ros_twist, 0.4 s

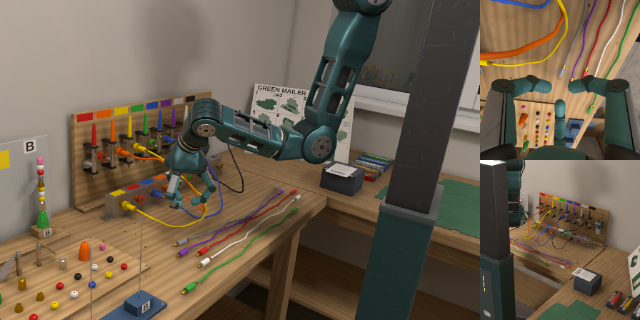R 359 203 952, -1 -1 -100, -91 42 0, 31, tips 0 -23 136, 20 12 136, -21 12 136. Base. Camera -167 1000 1403, 42 -85 -32, -88 -47 10

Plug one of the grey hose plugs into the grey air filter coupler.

twist: {linear: {x: -0.045, y: 0.036, z: -0.121}, angular: {x: 0.02, y: -0.01, z: 0.17}}
gripper: {position: 0.031}
thumb: {thumb_x: 0.000, thumb_y: 0.000, thumb_z: 0.000}
index: {index_x: 0.000, index_y: 0.000, index_z: 0.000}
middle: {middle_x: 0.000, middle_y: 0.000, middle_z: 0.000}
cmd_vel: {linear: {x: 0.000, y: 0.000}, angular: {z: 0.000}}
